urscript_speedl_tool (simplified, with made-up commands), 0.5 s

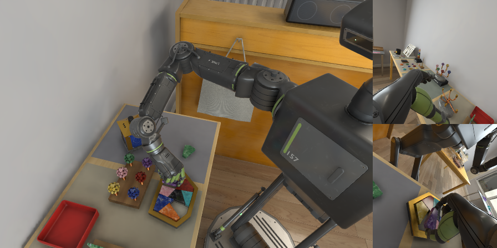R -35 700 404, -8 98 -16, 88 -1 -47, 33, tips 15 15 124, 15 79 125, 7 45 62, -10 43 56, -22 41 51. L 79 410 0, -77 55 32, 51 24 83, 96, tips 15 12 123, 21 -106 124, 4 -106 125, -13 -107 122, -28 -104 102. Base. Camera 755, 2 72 70, 100 -3 0

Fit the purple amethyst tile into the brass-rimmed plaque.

right: speedl(in_tool([0.005, -0.011, 0.014, 0.01, -0.02, 0.01]), a=5)
right: rq_move(209)
right: set_thumb([0.000, 0.000, 0.000])
right: set_index([0.000, 0.000, 0.000])
right: set_middle([0.000, 0.000, 0.000])
right: set_ring([0.000, 0.000, 0.000])
right: set_little([0.000, 0.000, 0.000])
left: speedl(in_tool([0.000, 0.000, 0.000, 0.00, 0.00, 0.00]), a=5)
left: rq_move(0)
left: set_thumb([0.000, 0.000, 0.000])
left: set_index([0.000, 0.000, 0.000])
left: set_middle([0.000, 0.000, 0.000])
left: set_ring([0.000, 0.000, 0.000])
left: set_little([0.000, 0.000, 0.000])
set_base([0.000, 0.000, 0.000])
